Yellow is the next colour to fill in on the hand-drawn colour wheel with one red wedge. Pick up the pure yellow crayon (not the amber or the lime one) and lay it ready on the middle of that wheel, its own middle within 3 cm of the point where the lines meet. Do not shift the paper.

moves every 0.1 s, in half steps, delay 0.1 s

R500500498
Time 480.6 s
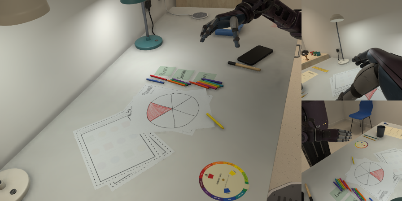C536 R536595447467553422407469519081t513490603i518589604m503590605r489590602l476588586e622618500

Rm500499500
Ri498500500m500484499r500491501l500498501
Ri496500500m500463488r500464495l502480506
Ri496500500m501452468r502446473l505455497
Ri497500500m502463463r502456456l506448474
Rm502483472l504466460
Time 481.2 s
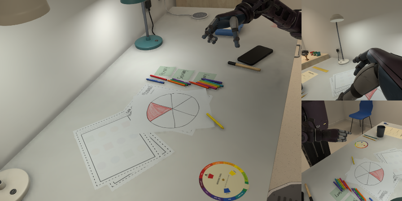C536 R536595447467553422407469519065t513490603i514589604m504545585r490544588l479555590e623618500

hold
Rm500499495l500500487
Rt500501500i500499500m500500496r500500495l500501495
R487506496509498502500t500508501i499491500r500500496
R467518496521496504500t500512496i500487494
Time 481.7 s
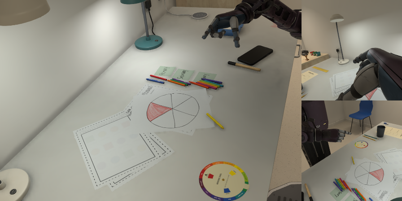C536 R536595447467553422407469519059t513490603i513588604m505536564r491534557l482533551e623618500

R454530493532494506500t500515490i500485488
R451536489536492509500t500513487i500489488
R456538486537492511500t500511490i500490493
R462538483537494511500t501511495i501490498
R469538480537494511500t501510498i501490499
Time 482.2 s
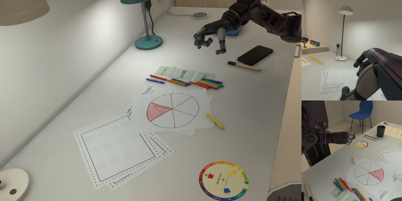C536 R525603445466570437409460504028t513511592i513567592m505536563r491533556l482533550e613619498

R473540479537494511500t501511499i501494499
R477540478537494511500i501494499
R481540477537494511500t499498499i500497499
R487542476537492511500t500504498i502490496m500500498r500500498l500500498
R491542477537492511500t500499500i500499500m499500500r500501500l501500500
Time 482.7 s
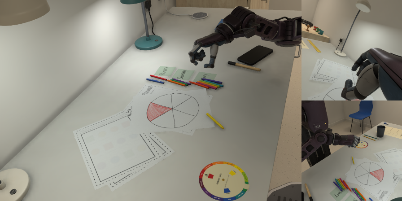C536 R519614441462583459413453485013t514520590i514557591m505536562r491533556l482533550e606621495

R500542478535492511500t501502500m500500501
R510542480535492511500t501501500i500500501m500500501r500500501l500500501
R526546478535492511500t501509496i502490496m500500498r500500498l500500499
R540548478535494513500t500500501i500501501m500501500r500499500l500500501
R553546477533496512500m500500501r500500501
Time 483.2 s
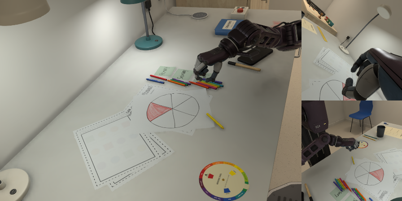C536 R521625437455588482420452465004t515526588i516549589m505536561r492534555l482533549e606624493

R555538479527498511500m500500501r500500501l500500501
R542526486518500507500
hold
hold
R500500498
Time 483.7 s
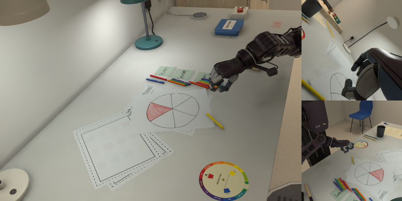C536 R531632435449586496423453456011t514523591i515556592m505537562r492534556l482533550e615629491

hold
R501506494502500498500
R498530482507500486500
R496556468511500473500
R494570460514500467500e444506476
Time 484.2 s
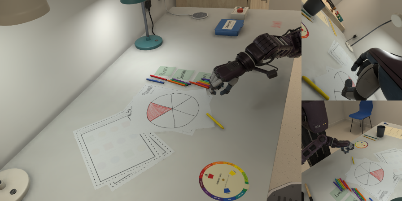C536 R531635433454589499421459455011t514523591i515556592m505537562r492534556l482533550e613629490

R496574460515500464500e438492484
R498568468514500467500e438478494
R497564474513500471500e444476497
R499554484507500482500e464478503
R500544490e485486505
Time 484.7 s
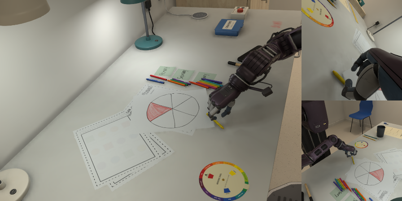C536 R530653425480597509413486452011t514523591i515556592m505537562r492534556l482533550e599628486

R501532496500500498500
R500522498
R500512498
hold
hold
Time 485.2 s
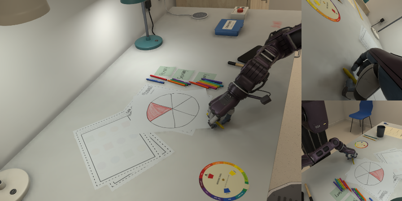C536 R531658425481598509413488452010t514523590i515556592m505537562r492534556l482533550e598626487

hold
hold
R500502498t501504501i500495500
R500500498
Ri501495500
R498500498t501502500i501495500
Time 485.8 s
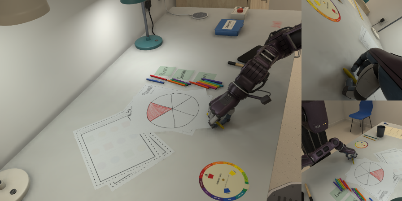C536 R531658425481598509413488452006t514526590i515553592m505536562r492534556l482533550e598626487

Ri501495500
Rt500501500i500495500
Rt499496500i500495499
Rt500499500i500499499
Rt500503499i501497498m500500499r500500499l500500499
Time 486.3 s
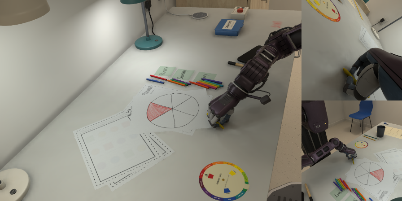C536 R530658425481598509413488452001t515528590i516546592m505536562r492534556l482533550e598626487

Rt501505499i501497498m500500497r500500497l501500498
R500498498
R500496498t500504499i500496499m500500497l501500498
R500490498m500500497r500500498l500500498
R500486498r500500498l500500498e489484508
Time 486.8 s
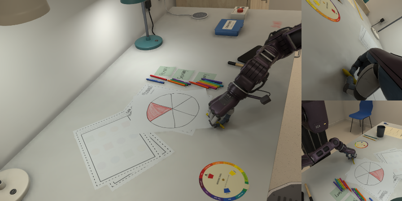C536 R530658425481598509413488452000t515528590i516545591m505536559r492534553l482533548e597626487

R500482498t501505498i501495498m500500497r500500498l500500498e486476511
R502480500r500500498l500500498e484474511
R502476498e486476511
R502478498m500501499r500501498l500501498e485476509
R500486498
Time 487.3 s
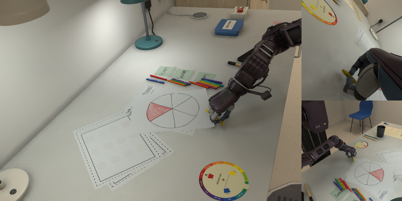C536 R530654425481598509413488452000t515528591i516544592m505536555r492533550l482533545e595622489

hold
hold
Rm500500499r500501499
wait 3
R499498496
hold
hold
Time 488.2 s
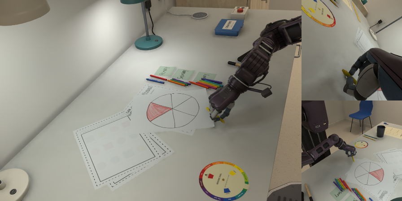C536 R530652425481598509413488452000t515528591i516544592m505537554r492535548l482534544e593620490

hold
R480488512502504498500
R458476525502508498500e470456512
R434472540503510495500
R422478548503512495500
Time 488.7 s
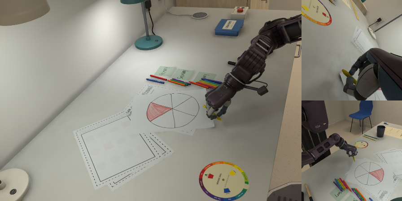C536 R527650427482598510412489454000t515528591i516544592m505537554r492535548l482534544e591616490

R413484556503514493500
R411492556503514495500
R413502554501514496500
R417512553501512496500
R431524544502510498500
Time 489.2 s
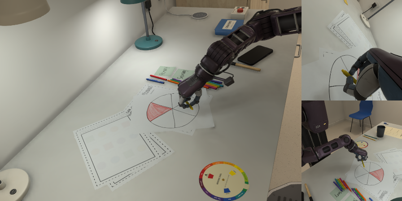C536 R506647440489598514407494464000t515528591i516544592m505537554r492535548l482534544e582607489

R447536533504508497500
R469540518
R485538507
R498530500e499504496
R502522498e498496500
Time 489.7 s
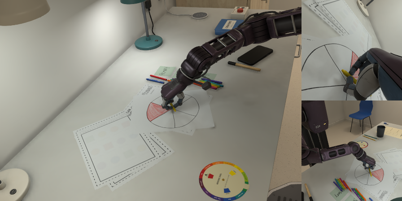C536 R495655448492598515405497469000t515528591i516544592m505537554r492535548l482534544e577608485

Re498494502
hold
hold
hold
hold
R502500498t500502499i500497498
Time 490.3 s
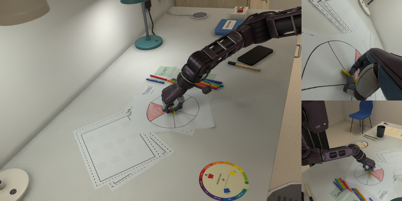C536 R495658448492598516405497469000t515528591i516544592m505537554r492535548l482534544e577607485

Rt500501500i500499500
R504500499t500498500i500502500
Rt500495500i500505500
R504498499t500491499i499513499m500500502r500500502l500500501
R504496499t500493501i499511500m500500505r500500503
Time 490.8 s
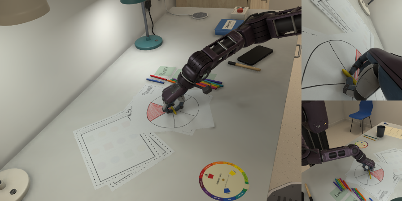C536 R495658448492598516405497469004t515525591i516547592m505537554r492535548l482534544e577608485

R504480499t500499500i499507500m500499506r500499503l500499505
R504462497499500504500m500499506r500498503
R507440496497500515500r500498503l500500503
R514426497493498528500l500500501
R522416496491498536500m500500501r500500502l500500501
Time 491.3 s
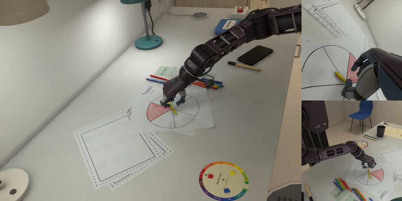C536 R496650448486598514405490469011t514523591i515556592m505536561r492533553l482534548e578605488

R530416496489496539500r500501502l501499502
R539418492490496541500
R541426492491496538500
R531452492493498526500
hold
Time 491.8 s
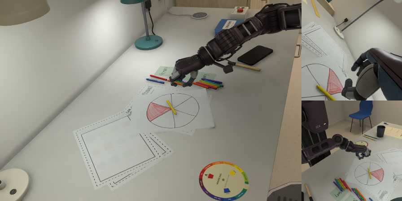C536 R503630447455589506415459468011t515523590i515556592m505536562r492534555l482533550e591606497

R502498498
hold
hold
hold
hold
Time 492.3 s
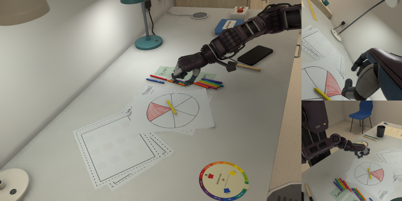C536 R504629447453588505416456469011t515523590i515556592m505536562r492534555l482533550e594607498

hold
hold
hold
hold
hold
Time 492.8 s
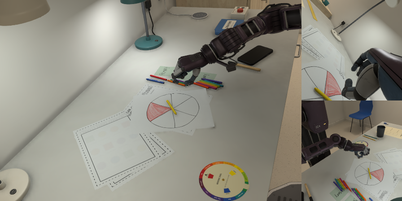C536 R504629447453588505416456469011t515523590i515556592m505536562r492534555l482533550e594607498

done
